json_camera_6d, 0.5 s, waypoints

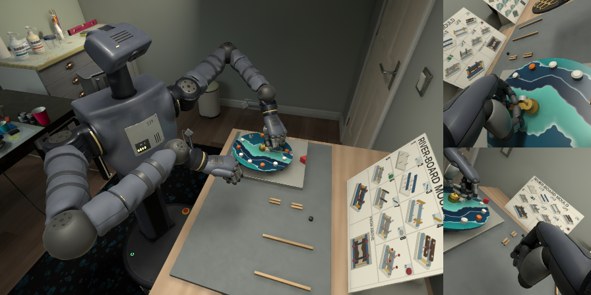R 38 103 822, 34 67 66, 94 -27 -21, 0, tips 21 44 80, 17 47 124, 6 44 74, -10 40 66, -22 39 60. L 195 7 1028, -2 83 56, -33 -54 78, 0, tips 18 -38 105, 19 -55 107, 6 -43 75, -9 -40 65, -22 -39 59. Base. Camera 742, -5 -77 -64
{"right": {"position": [0.038, 0.103, 0.822], "rotation": [-0.037, -0.694, 0.719, 0.939, -0.271, -0.213], "gripper": 0.000, "thumb": [0.021, 0.044, 0.080], "index": [0.017, 0.047, 0.124], "middle": [0.006, 0.044, 0.074], "ring": [-0.010, 0.040, 0.066], "little": [-0.022, 0.039, 0.060]}, "left": {"position": [0.195, 0.007, 1.028], "rotation": [-0.945, 0.168, -0.280, -0.326, -0.535, 0.779], "gripper": 0.000, "thumb": [0.018, -0.038, 0.105], "index": [0.019, -0.055, 0.107], "middle": [0.006, -0.043, 0.075], "ring": [-0.009, -0.040, 0.065], "little": [-0.022, -0.039, 0.059]}, "base": [0.000, 0.000, 0.000]}

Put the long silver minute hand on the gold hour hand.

{"right": {"position": [0.042, 0.104, 0.823], "rotation": [-0.045, -0.694, 0.719, 0.939, -0.274, -0.206], "gripper": 0.000, "thumb": [0.021, 0.044, 0.081], "index": [0.017, 0.047, 0.125], "middle": [0.006, 0.043, 0.074], "ring": [-0.010, 0.040, 0.066], "little": [-0.022, 0.039, 0.060]}, "left": {"position": [0.195, 0.020, 1.047], "rotation": [-0.946, 0.161, -0.280, -0.322, -0.557, 0.766], "gripper": 0.006, "thumb": [0.017, -0.034, 0.109], "index": [0.016, -0.065, 0.116], "middle": [0.006, -0.043, 0.075], "ring": [-0.009, -0.040, 0.065], "little": [-0.021, -0.039, 0.059]}, "base": [0.000, 0.000, 0.000]}
